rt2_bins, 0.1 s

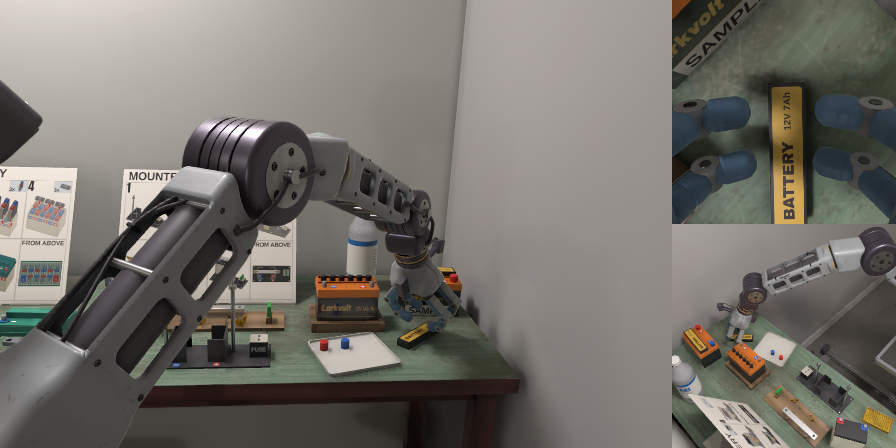R 847 603 31, 31 29 -91, 68 -74 0, 35, tips 18 -26 130, 18 25 131, -18 26 131, -18 -25 130. Camera 565 -303 454, 11 96 -25, 99 -10 4

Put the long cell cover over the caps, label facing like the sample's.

0 128 128 123 128 128 128 185 128 128 128 128 128 128 128 128 128 128 128 128
